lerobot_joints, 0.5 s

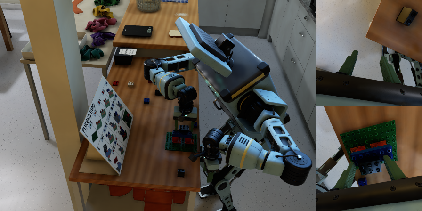R joints 123 2 -84 108 93 -96 42, 349 69 90, -1 -1 -100, 90 -43 0, 65. L joints 144 82 -109 135 94 -90 39, 360 354 72, 0 0 -100, -23 -97 0, 52. Torso joints 330. Base. Camera 883 1119 1164, -28 -73 -62, -94 34 1
{"right_j1.pos": 122.6, "right_j2.pos": 1.5, "right_j3.pos": -84.0, "right_j4.pos": 108.1, "right_j5.pos": 92.8, "right_j6.pos": -95.9, "right_j7.pos": 42.1, "right_grip.pos": 59, "left_j1.pos": 144.3, "left_j2.pos": 82.2, "left_j3.pos": -109.4, "left_j4.pos": 135.0, "left_j5.pos": 93.6, "left_j6.pos": -89.8, "left_j7.pos": 39.0, "left_grip.pos": 48, "t1.pos": 329.7, "forward.pos": 0.0, "left.pos": 0.0, "turn_left.pos": 0.0}

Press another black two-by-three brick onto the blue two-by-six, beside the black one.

{"right_j1.pos": 124.4, "right_j2.pos": 6.1, "right_j3.pos": -80.6, "right_j4.pos": 110.8, "right_j5.pos": 96.1, "right_j6.pos": -98.5, "right_j7.pos": 40.6, "right_grip.pos": 59, "left_j1.pos": 144.3, "left_j2.pos": 82.0, "left_j3.pos": -109.4, "left_j4.pos": 135.0, "left_j5.pos": 93.6, "left_j6.pos": -89.8, "left_j7.pos": 39.2, "left_grip.pos": 48, "t1.pos": 329.7, "forward.pos": 0.0, "left.pos": 0.2, "turn_left.pos": 0.0}
